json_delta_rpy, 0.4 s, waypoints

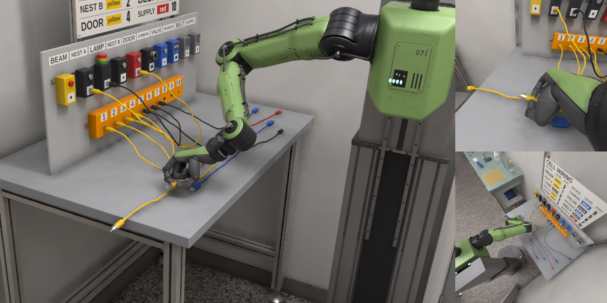R 305 -501 20, 46 -18 -87, -22 -97 8, 0, tips 18 38 105, 18 61 107, 7 44 64, -10 42 56. Base. Camera 1403 100 676, -85 -35 -40, -41 91 6

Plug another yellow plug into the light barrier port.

{"arm": {"position": {"x": 27.8, "y": -55.3, "z": 75.7}, "rotation": {"roll": -11.5, "pitch": -5.6, "yaw": -12.9}, "thumb": {"thumb_x": 1.1, "thumb_y": 9.7, "thumb_z": -5.9}, "index": {"index_x": 2.0, "index_y": -10.4, "index_z": -5.3}, "middle": {"middle_x": 0.0, "middle_y": 1.0, "middle_z": -1.5}, "ring": {"ring_x": 0.0, "ring_y": -0.8, "ring_z": 0.6}}, "base": {"forward": 0.5, "left": 0.0, "turn_left": 0.0}}
